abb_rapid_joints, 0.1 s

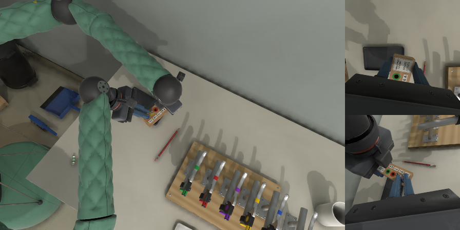R joints 89 49 -76 124 -128 99 -81, 761 -208 157, 67 -20 -72, -46 -86 -19, 9. L joints 101 2 -93 72 85 -103 90, 860 -174 115, 17 28 -94, 40 -90 -20, 50. Torso joints 456. Camera 641 -571 876, 26 40 -88, 92 -37 10
T_ROB_R: MoveAbsJ [89.3,49.0,-76.0,123.8,-128.4,99.5,-80.5], vmax, fine, tool0;
T_ROB_R: g_MoveTo 8.7;
T_ROB_L: MoveAbsJ [100.6,2.2,-92.7,71.6,85.0,-102.5,89.8], vmax, fine, tool0;
T_ROB_L: g_MoveTo 49.7;
Set_torso [456.4];

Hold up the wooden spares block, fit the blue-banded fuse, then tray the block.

T_ROB_R: MoveAbsJ [89.1,48.9,-76.1,123.8,-128.6,99.4,-80.4], vmax, fine, tool0;
T_ROB_R: g_MoveTo 0.4;
T_ROB_L: MoveAbsJ [100.6,2.2,-92.6,71.6,85.1,-102.5,89.8], vmax, fine, tool0;
T_ROB_L: g_MoveTo 39.7;
